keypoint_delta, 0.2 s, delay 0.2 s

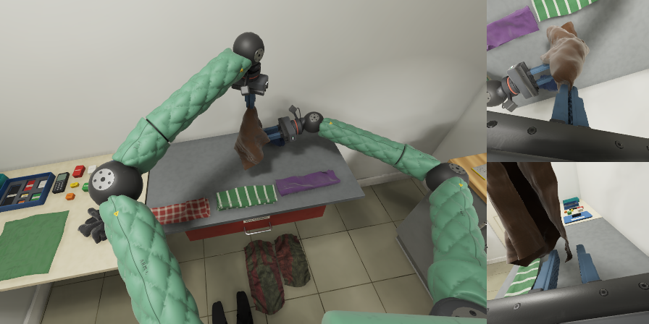R 35 720 768, -98 14 -15, -15 0 99, 28. L -15 528 724, -3 99 13, -92 -8 38, 3. Base. Camera 1645, -6 75 65, 100 7 0

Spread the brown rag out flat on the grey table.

R486501498 L500500500504500498496500502 B500500500
